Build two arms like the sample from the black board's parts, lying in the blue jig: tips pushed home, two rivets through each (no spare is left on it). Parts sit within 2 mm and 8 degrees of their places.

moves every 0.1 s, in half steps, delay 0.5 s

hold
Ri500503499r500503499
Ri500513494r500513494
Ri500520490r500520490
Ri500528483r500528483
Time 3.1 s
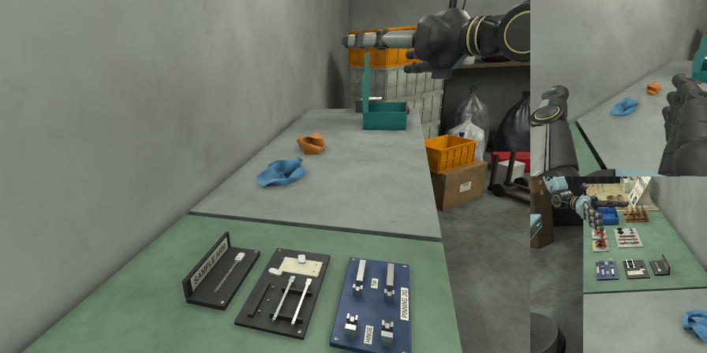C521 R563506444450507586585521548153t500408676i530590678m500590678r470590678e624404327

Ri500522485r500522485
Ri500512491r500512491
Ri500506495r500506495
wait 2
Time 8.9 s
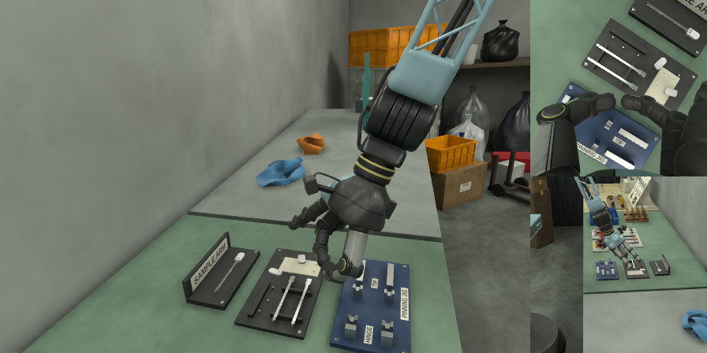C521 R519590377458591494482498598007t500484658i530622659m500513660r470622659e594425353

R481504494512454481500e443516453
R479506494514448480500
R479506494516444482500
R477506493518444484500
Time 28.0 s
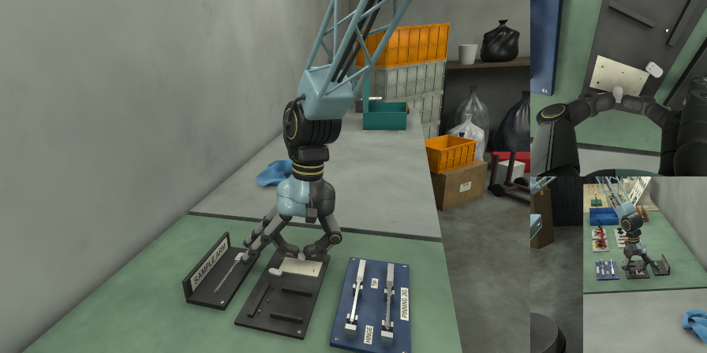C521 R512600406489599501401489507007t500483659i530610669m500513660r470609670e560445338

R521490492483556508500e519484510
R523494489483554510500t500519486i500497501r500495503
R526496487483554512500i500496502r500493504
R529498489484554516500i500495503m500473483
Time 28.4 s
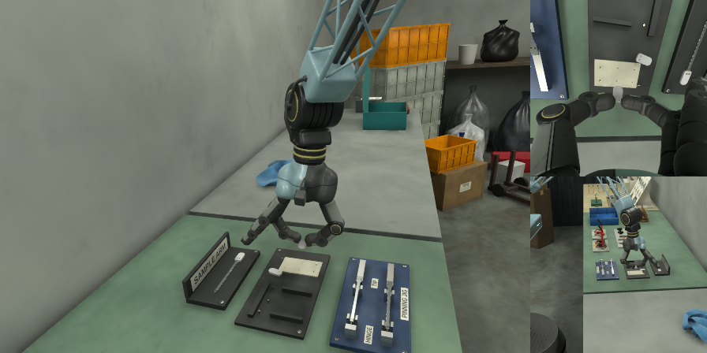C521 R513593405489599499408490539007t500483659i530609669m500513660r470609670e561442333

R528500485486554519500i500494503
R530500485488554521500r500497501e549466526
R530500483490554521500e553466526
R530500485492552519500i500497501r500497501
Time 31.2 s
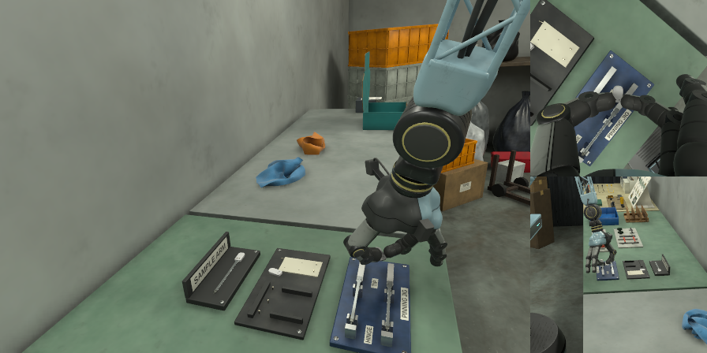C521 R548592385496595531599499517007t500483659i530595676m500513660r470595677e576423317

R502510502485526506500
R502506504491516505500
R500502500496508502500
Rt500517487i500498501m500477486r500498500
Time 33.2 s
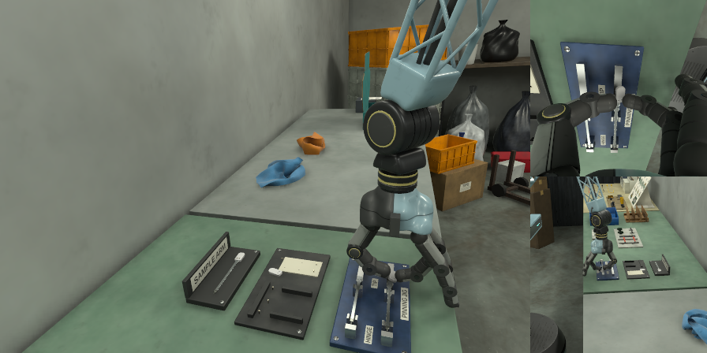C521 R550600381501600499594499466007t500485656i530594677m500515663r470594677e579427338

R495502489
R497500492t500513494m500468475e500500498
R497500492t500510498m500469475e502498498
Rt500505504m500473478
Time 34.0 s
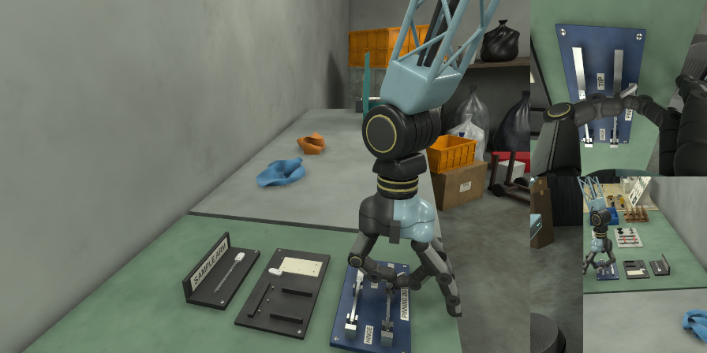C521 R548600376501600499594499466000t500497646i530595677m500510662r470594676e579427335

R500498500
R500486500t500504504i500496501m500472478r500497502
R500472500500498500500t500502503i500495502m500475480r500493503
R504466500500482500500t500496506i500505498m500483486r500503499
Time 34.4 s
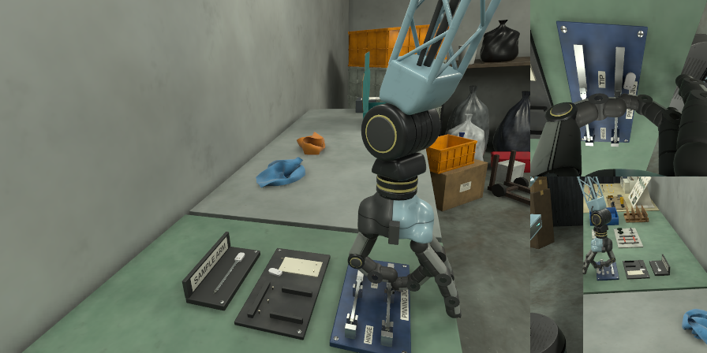C521 R548600376501600499594499466000t500498646i530595677m500510663r470594676e579427335

R506472501502466498500t500484509i500521489m500501493r500519490
R510484503502452498500t500476511i500522487m500514497r500527484
R510494503502442498500t500478510i500517489m500514497r500524484
R513498506502438498500t500484505i500515488r500518487
R513500506502438500500t500493502i500511492m500505500
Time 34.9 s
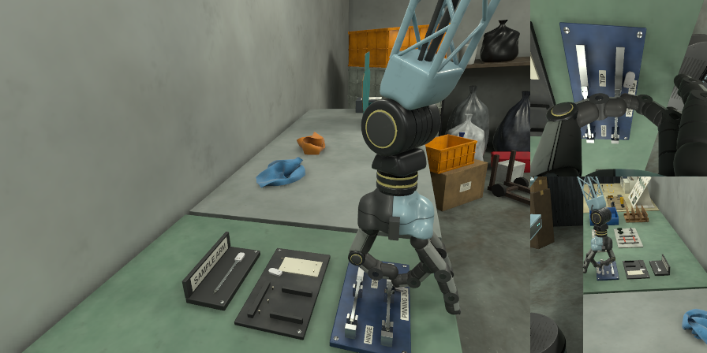C521 R548596376500600499595499468000t500498647i530591678m500511663r470590678e581424333

R512500503502438500500
R511500505502438500500i500504497
R512500503502438500500i500501499e527494525
R512500503502438500500e529494527
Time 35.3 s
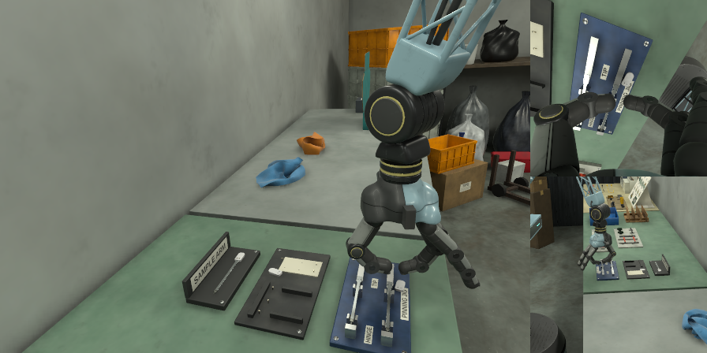C521 R550593377501600501600499503021t500478657i530614665m500522660r470617662e585422334

R513500506504438500500e529494525
R511500505504438502500e529494525
R512500503502440502500e531496528
R512500503502442502500
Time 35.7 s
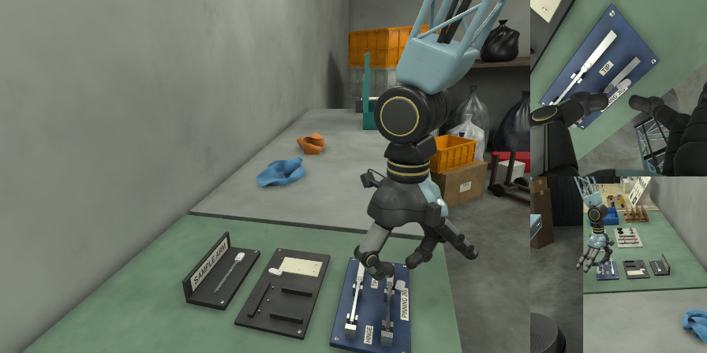C521 R552593378501600503589498546029t500473658i530624657m500525660r470625657e590421339

R512504503500448502500
R510508503500456502500
R506518505500472500500
R502526502500488500500
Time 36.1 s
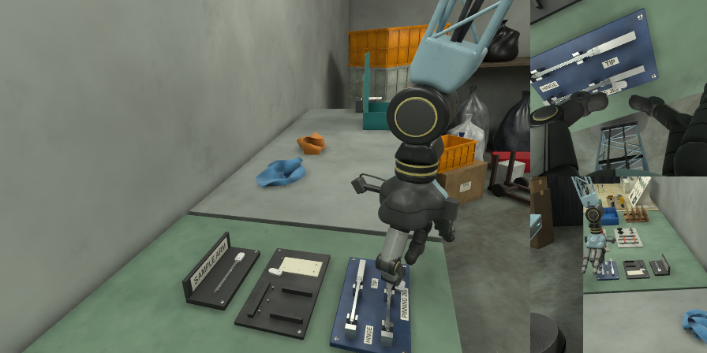C521 R554593378498600505564497577029t500473658i530625657m500525660r470625657e595420343

R500520500
hold
hold
hold
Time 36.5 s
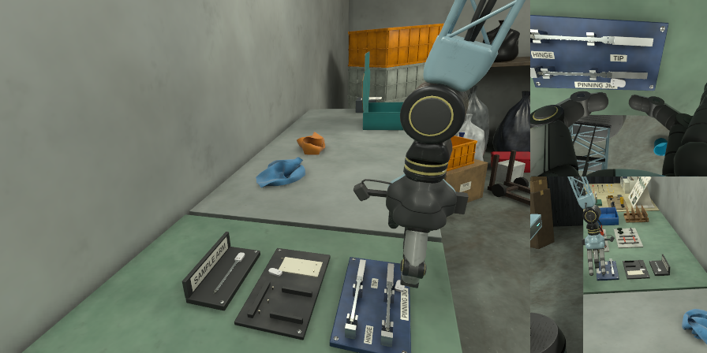C521 R557594379495600504529498596029t500473658i530625657m500525660r470625657e600420350

R492512501
R488520503500500498500
R488524503
R494520501
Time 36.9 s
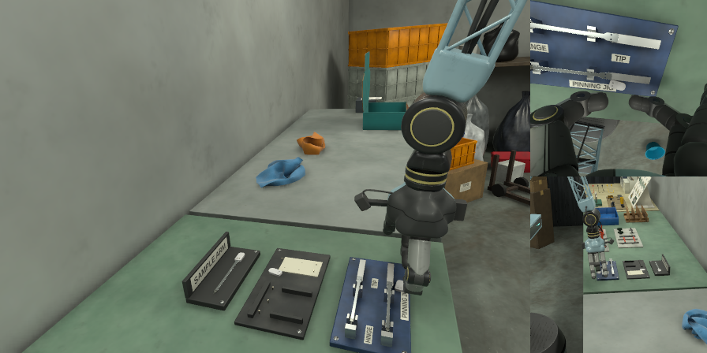C521 R557598379495600504526498596029t500473658i530625657m500525660r470625657e598422351

R498516500
R496510502
R498504502
hold
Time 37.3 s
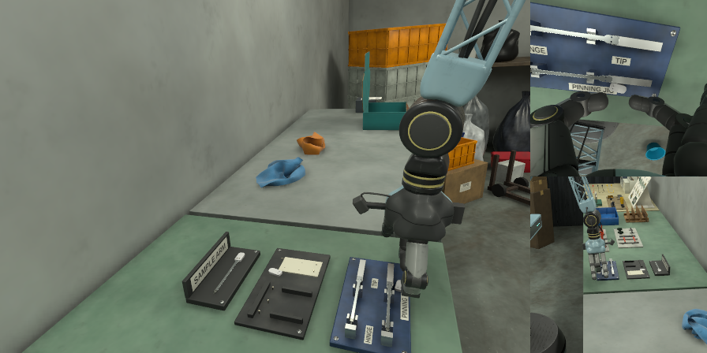C521 R555600380496600504526497596029t500473658i530625657m500525660r470625657e595424352

hold
hold
Rt500504500m500497500
Rt500505500m500495500
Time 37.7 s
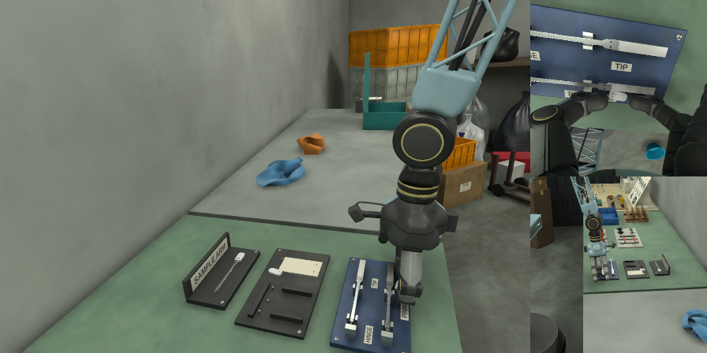C521 R554603380496600504526497596029t500473658i530625657m500525660r470625657e593426353

Rt500505500
Rt500504500m500495500
Rm500495500
Rt500500499i500499501m500496498r500499501
Rt500503497i500494505m500492496r500495504
Rt500505495i500493506m500488493r500491508
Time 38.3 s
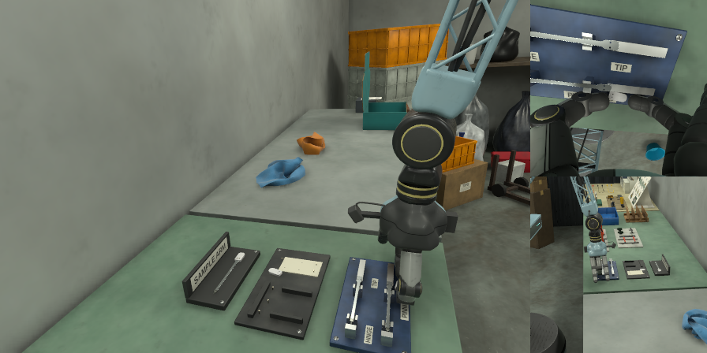C521 R554603380496600504526497596023t500476658i530625657m500522660r470625657e593426353

R500494500t500506496i500493506m500489494
R500480500498500500500t500508496i500492506m500488494r500492506
R499472510498502500500i500492506r500492506
R495474530498508500500i500492506r500492506
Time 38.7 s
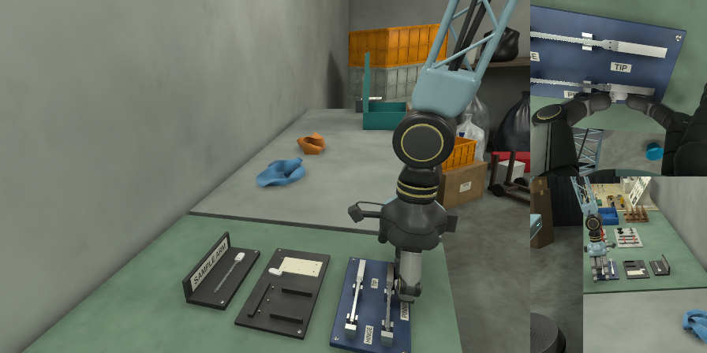C521 R554603380496600504526497596020t500477658i530623658m500520660r470623658e593426353

R489484541500512500500i500492505r500492505
R491492539500512500500i500493505r500495503
R493498525500508500500
R497500512i500496502r500496502
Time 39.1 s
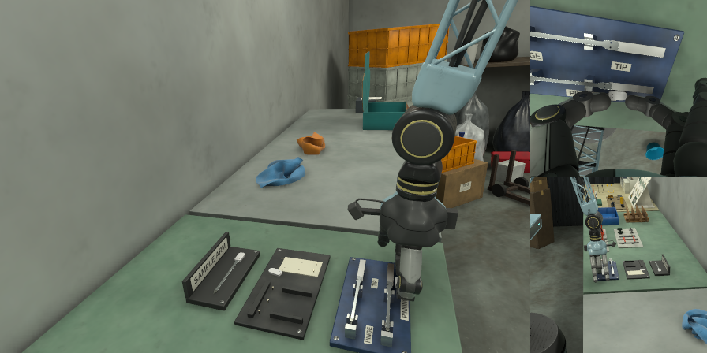C521 R554600380496600503527498596020t500476658i530613666m500520660r470613666e595424353

Ri500502499
Ri500502498r500495502
Ri500499500r500496502
R502502500i500498501r500495502
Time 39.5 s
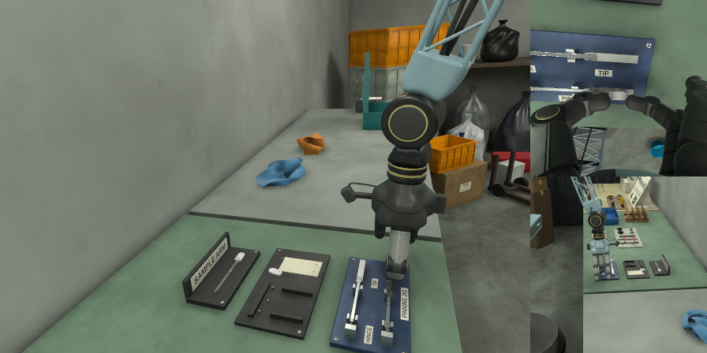C521 R553598388496600503534498594020t500477658i530606671m500520660r470606671e597425355

R504506498502502500500i500495502r500495502
R506508497
R502508496i500496502r500497501
R500506500i500495502
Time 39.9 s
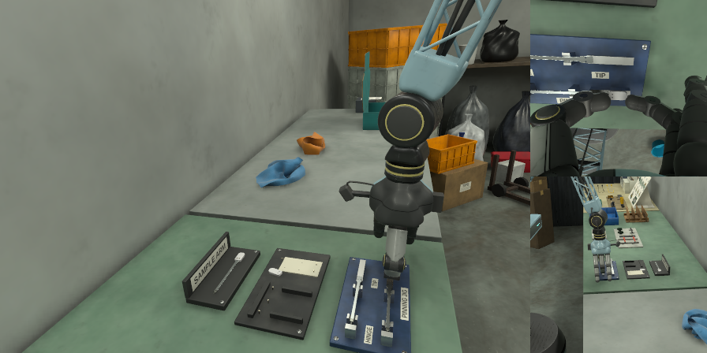C521 R552598388496600503534498594020t500477658i530605672m500520660r470600674e597425355

Ri500494502
R500502500
hold
hold
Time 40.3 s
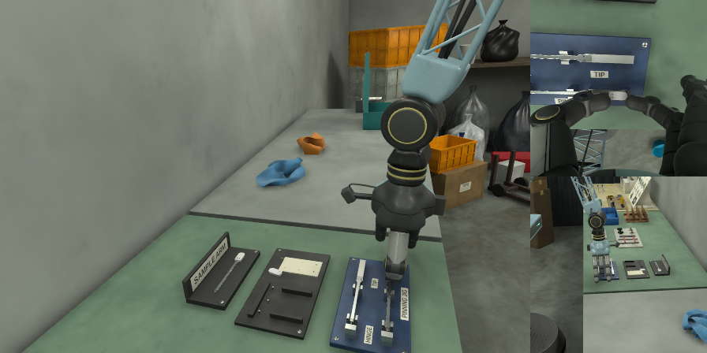C521 R553599388496600504535498594020t500477658i530600674m500520660r470596676e596425355

hold
Rt500504498m500494497
Rt500501500m500499500
Rt500499500m500501500
hold
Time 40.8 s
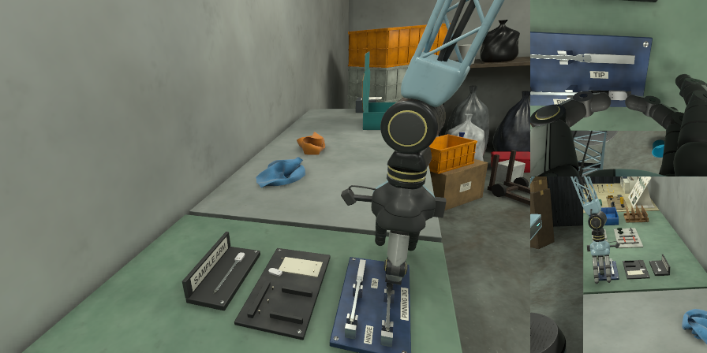C521 R553600388496600504535497594020t500476658i530594676m500520660r470595676e595426355

Rt500498500m500502500
Rt500497500i500512494m500504500r500512494
Rt500498500i500517491r500517491
Ri500521488r500517490
Ri500514491r500516489
Ri500511492r500513491
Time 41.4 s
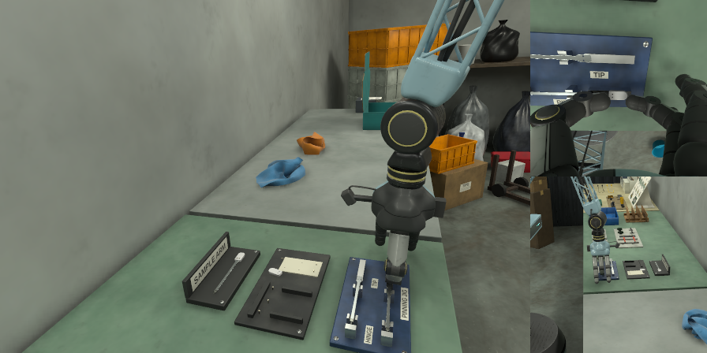C521 R553600388496600504535497594022t500476658i530594676m500521660r470595676e595426355

R500492500500502500500t500505500i500510492m500496500r500511491
R500480500500504500500m500495500
R500474500500516500500m500495500
R500482498498532500500t500501499i500501500m500498499r500503497
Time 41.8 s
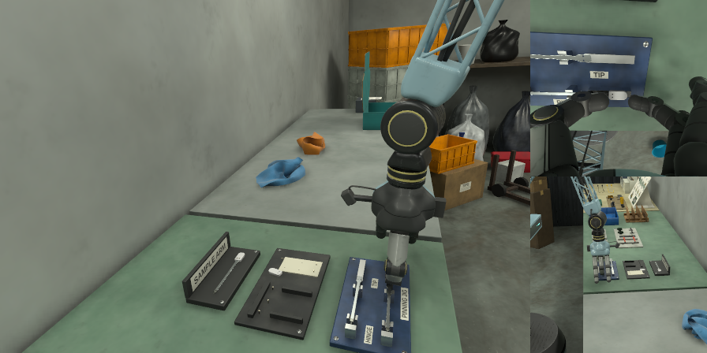C521 R553600388496600504535497594027t500474658i530615665m500524660r470613666e595426355

R498494498498546498500t500499500i500501500m500499500e486498482
R496498498498556498500m500499500
R496498498498562498500t500502499i500498502m500495498r500503497
R496498498498564500500t500501500i500500499m500499500r500505496
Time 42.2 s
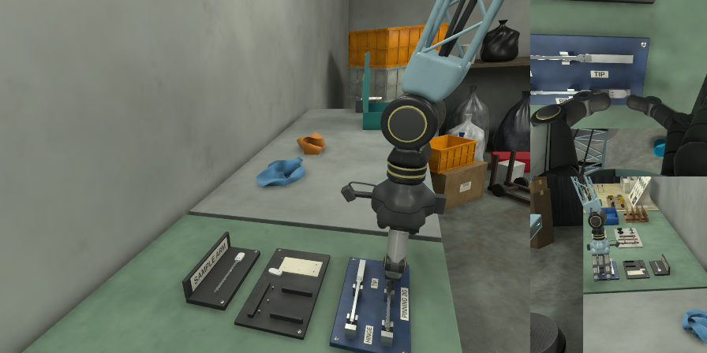C521 R553597388496600504539497592019t500478658i530624657m500520660r470620661e596424353

R496500498498564500500t500502499i500501499m500498499
R498500498498564500500t500501500i500502498m500502501
R498498496498564500500i500504496r500504496
R498498498498564500500t500500501
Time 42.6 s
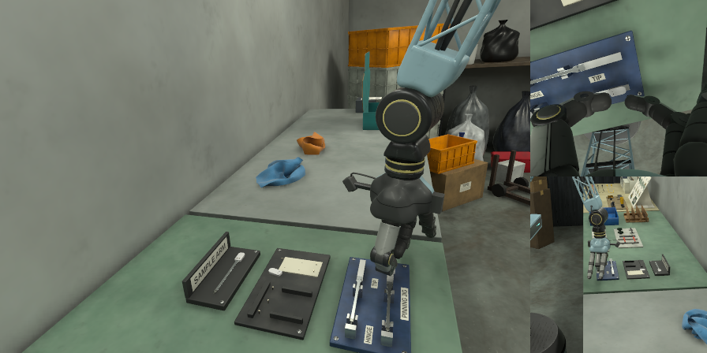C521 R553596387499600504570498571017t500478658i530624658m500518659r470620661e593424349

R498498498498562500500
R498500498498562500500i500504496r500504496
R498498498498558500500r500503497e485504486
R498498500498550500500
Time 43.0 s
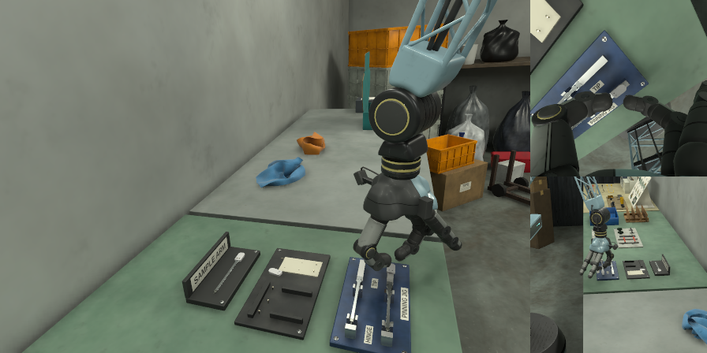C521 R552596387501600502595499532016t500479657i530622659m500518659r470623659e588424344

R498498500500540500500
R500500500500528500500
R500500498500518500500r500503497
hold
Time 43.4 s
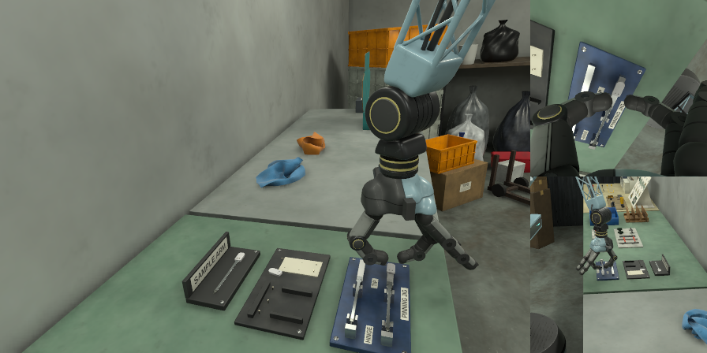C521 R552595386501600501599499488016t500479658i530622660m500518660r470621660e584425340

hold
Rr500503497
hold
R500504502r500503497
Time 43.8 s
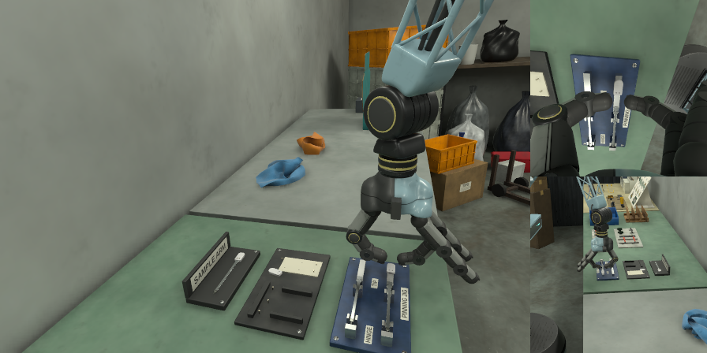C521 R552595386501600500594499466016t500479658i530622660m500518660r470620661e582425338

R503512508r500503497
R503520510r500503497
R503520508
R502516504
R502512502
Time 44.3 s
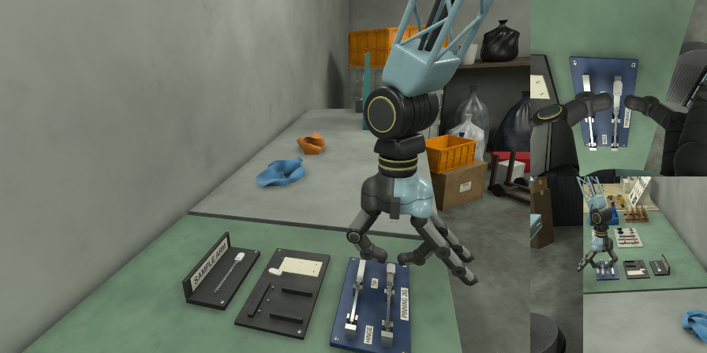C521 R552595386501600500594499466016t500479658i530622660m500518660r470618663e582425338

Rr500506495
hold
R500500500
Rr500505496
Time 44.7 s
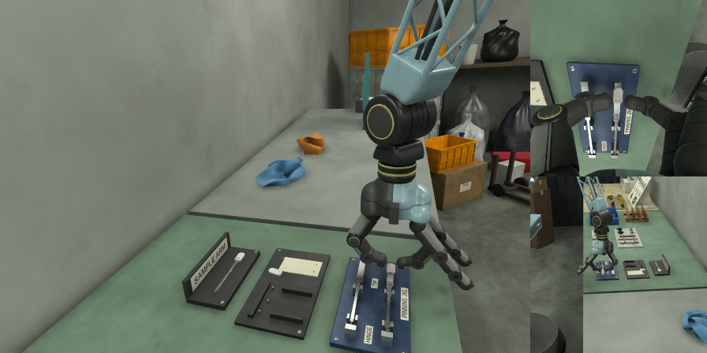C521 R552599388501600500594499466016t500479658i530622660m500518660r470616665e580428341

Rr500505496
Rt500504500i500503497m500497501r500506495
Rt500505500m500496501
Rt500505500m500495500
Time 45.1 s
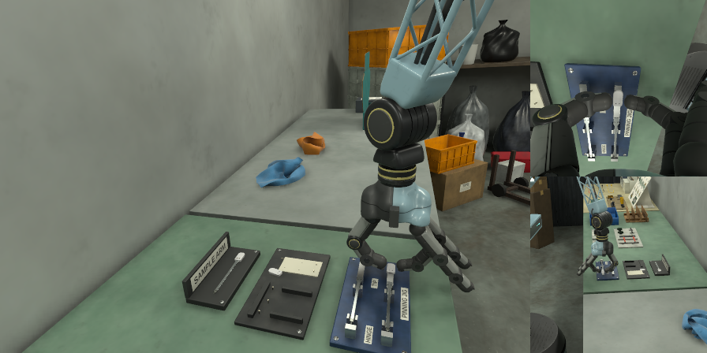C521 R552600388501600500594499466016t500479658i530622660m500518660r470618663e580428341

Rt500504500m500494500
Rt500504500m500495500
Rt500502498i500503497m500494497r500501499
Rt500509493i500500499m500484489r500498502
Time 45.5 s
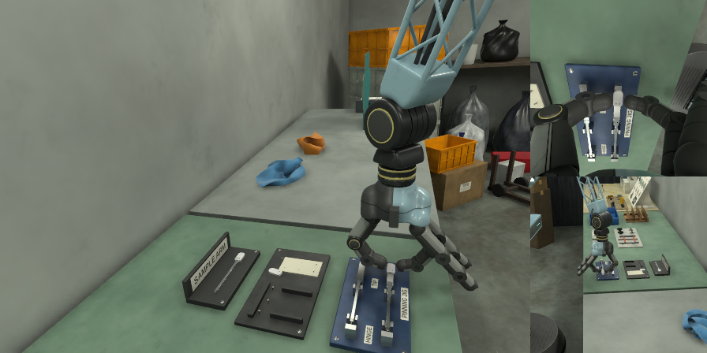C521 R552600388501600500594499466012t500481658i530621660m500516660r470623658e580428341

Rt500515489i500497503m500475482r500494505
R500500498t500517488i500494505m500473481r500491507
R499500494498500502500t500519488i500494505m500472481r500491507
R495500489t500519487i500493505r500494505
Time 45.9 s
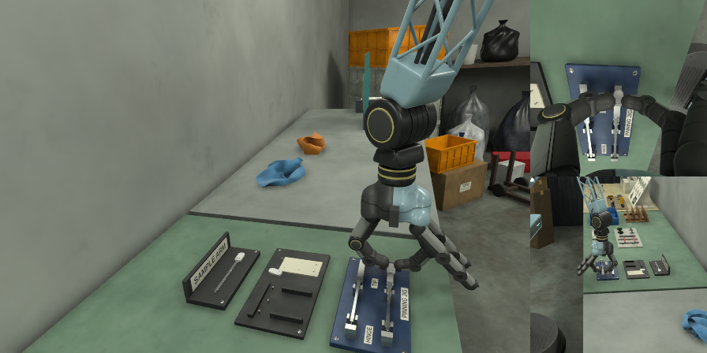C521 R552600388501600500594499466008t500483659i530621661m500514661r470623658e580428341

R494500483r500497502
R492500479i500496503
R494500481i500496503r500498501
R495500487r500497502
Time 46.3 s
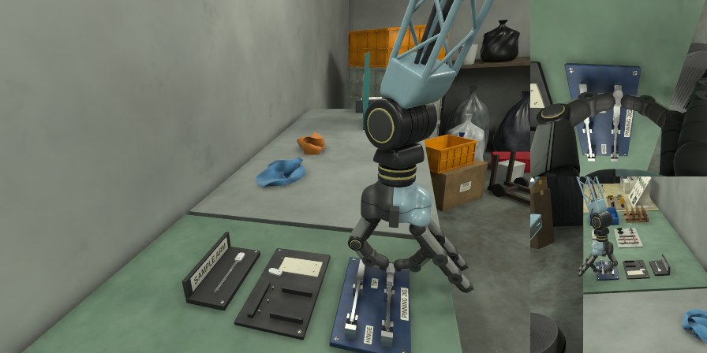C521 R552600388501600500594499466007t500483659i530614666m500513660r470612668e580428342

R495500489i500499500r500497502
hold
hold
Ri500496502
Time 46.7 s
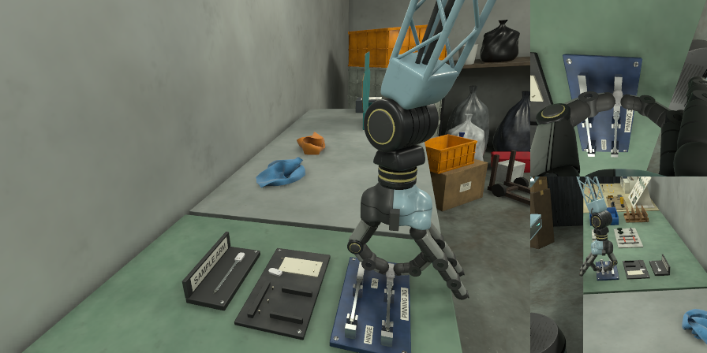C521 R551600385501600499594499466007t500483659i530609669m500513660r470608670e580428340

Ri500493504
hold
Ri500495503
R498502498
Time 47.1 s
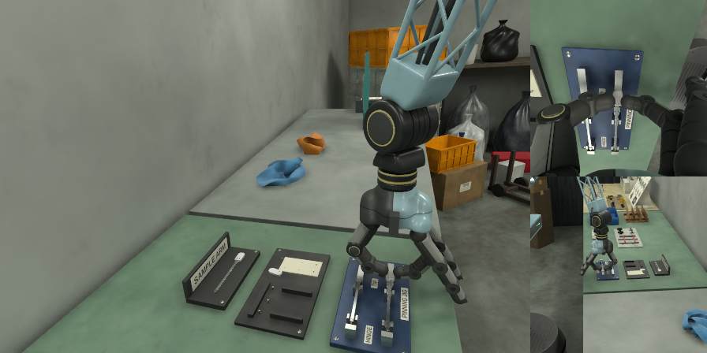C521 R550600383501600499594499466007t500483659i530607670m500513660r470605672e580427339

R498502496
R499502494
R499502494
R497502492
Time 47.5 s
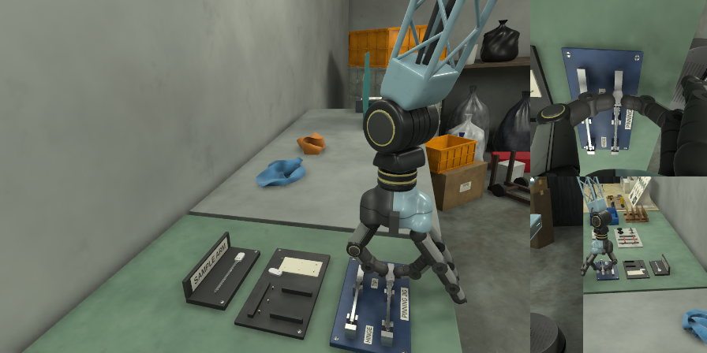C521 R550600383501600499594499466007t500483659i530600674m500513660r470605672e580427339

hold
hold
R500502498
hold
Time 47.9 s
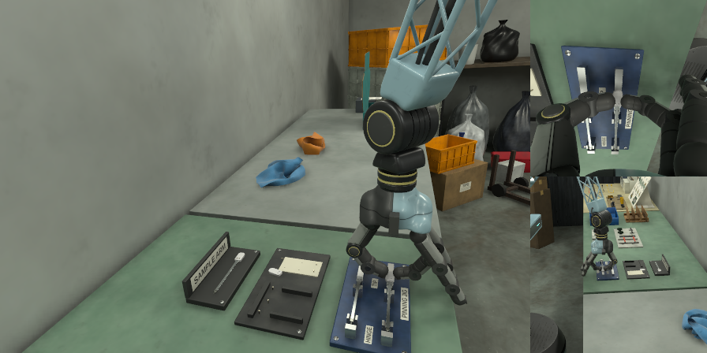C521 R550600382501600499594499466007t500483659i530599675m500513660r470605672e579427339

hold
R499502494
R497500490
R495500487
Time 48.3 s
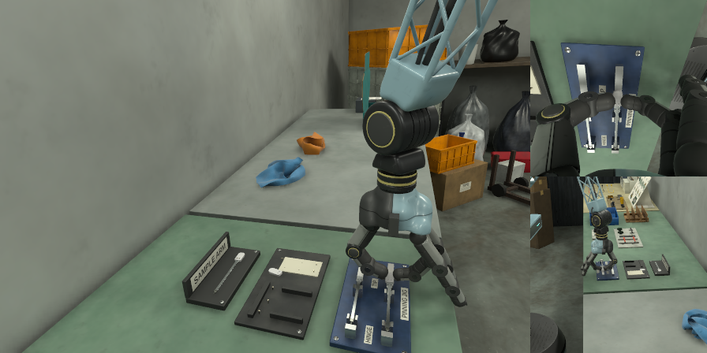C521 R550600381501600499594499466007t500483659i530599675m500513660r470605672e579427338

R495502487
R495502487
R495500487
R495500487
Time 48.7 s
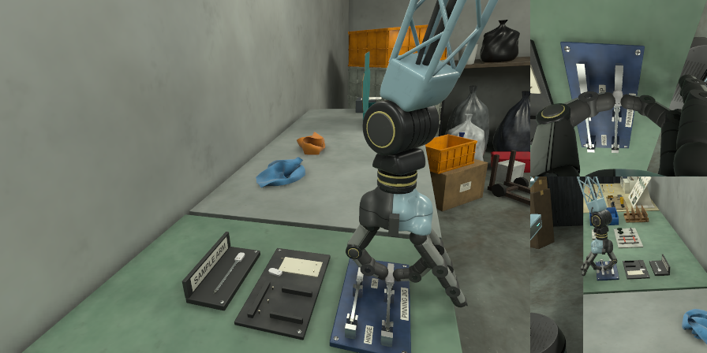C521 R550600381501600499594499466007t500483659i530599675m500513660r470605672e579427338

R497502490
hold
hold
R498500496
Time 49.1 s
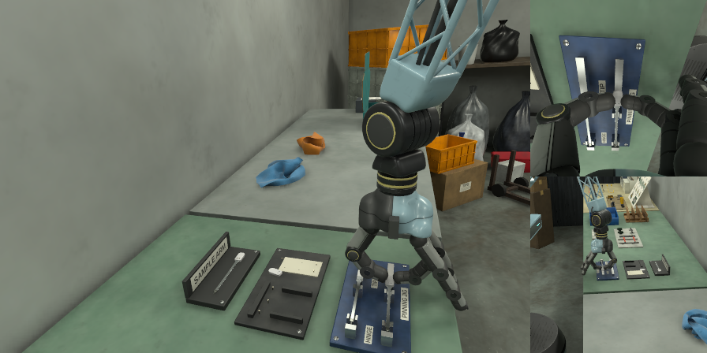C521 R549600379501600499594499465007t500483659i530599675m500513660r470605672e579427336

R500500500t500515490m500479487
Rt500505497m500492496
Rt500499500m500500501
Rm500501500
Rt500499500
Rt500498500m500502500
Rt500497500i500506497m500504500r500505497
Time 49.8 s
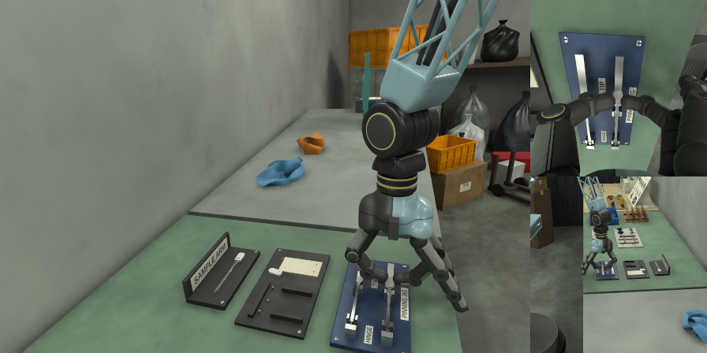C521 R549600378501600499594499466007t500483659i530599675m500513661r470605672e579427336

Ri500514491r500510493
Rt500499499i500518488r500513490
Ri500516488m500501499
Ri500512490r500508494
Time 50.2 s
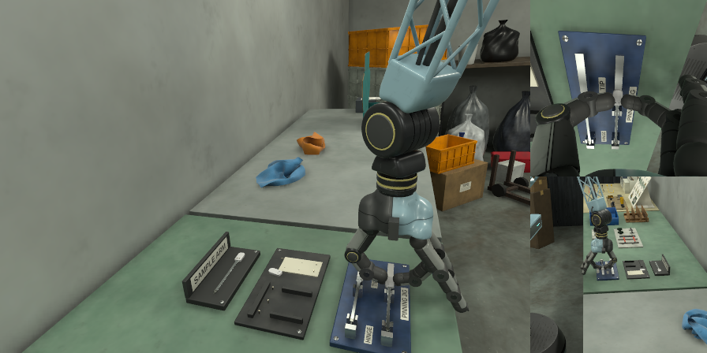C521 R549600378501600499594499466008t500482659i530599675m500514661r470605672e579427336

Ri500508493
hold
Ri500503498r500505496
Rr500505496
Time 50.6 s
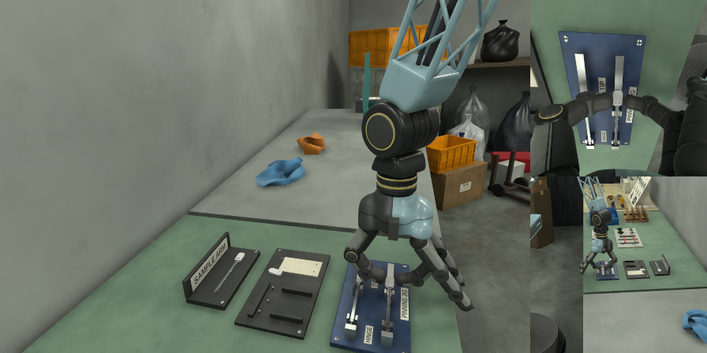C521 R549600378501600499594499466014t500480658i530614666m500517661r470613667e579427336

R500498500r500505496
R500486500r500504496
R496472502500496500500t500499500m500501500
R475466507500482498500
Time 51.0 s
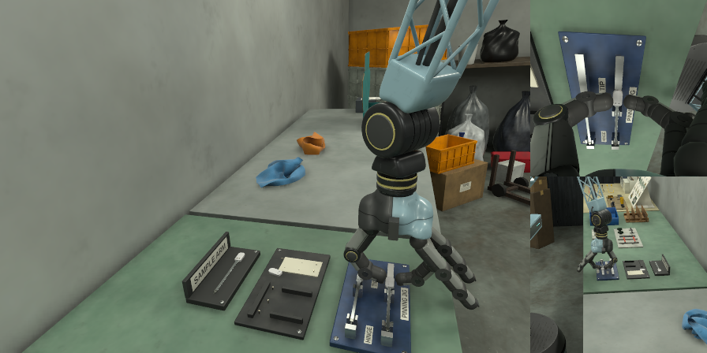C521 R549600378501600499594499466014t500480658i530623658m500517660r470619662e579427336

R450472516500466498500e498500496
R427484526500450496500e487516511
R416494531500440496500e475526521
R408498530500436498500e469532523
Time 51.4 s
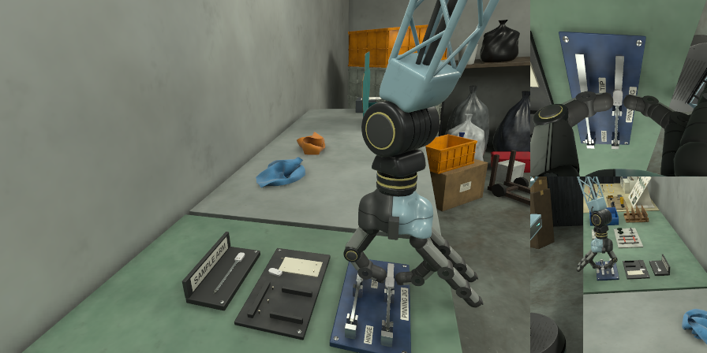C521 R549598378501600499594499466014t500480658i530625657m500517660r470623658e580425335

R406500530500436498500
R410500532500436498500
R408500532500436498500
R410500532502438498500
